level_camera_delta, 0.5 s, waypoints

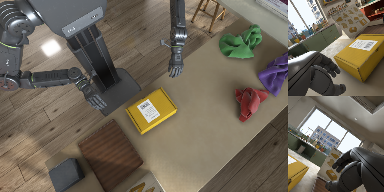R -247 784 290, 54 69 -48, 37 -71 -60, 30, tips 12 18 105, 17 61 106, 3 61 106, -11 61 102, -23 62 92. L 97 813 470, -26 93 -25, -21 20 96, 24, tips 12 -21 105, 18 -58 105, 3 -58 106, -11 -58 102, -23 -60 92. Base. Camera 944, -5 92 38, 100 6 0

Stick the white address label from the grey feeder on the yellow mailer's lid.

R500500500500500500500t500500500m500500500l500500500 L508500508499500500501t500500500m500499500l500500500 B500500500
